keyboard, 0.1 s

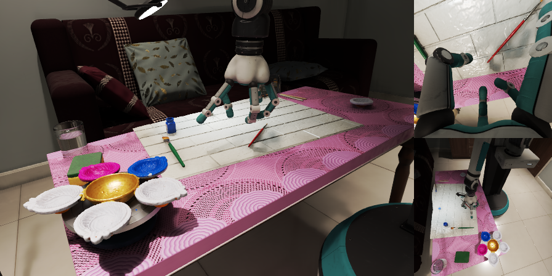R 78 218 623, -7 100 2, 71 6 -70, 56, tips 0 -44 145, 113 -37 129, 18 25 134, -19 27 134, -113 -36 129. Camera 303, -2 39 92, 100 6 0

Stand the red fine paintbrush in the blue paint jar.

> d8 f12 w9 q1 l1 x19 thumb 0 3 -4 middle -2 -3 0 ring 2 -2 0
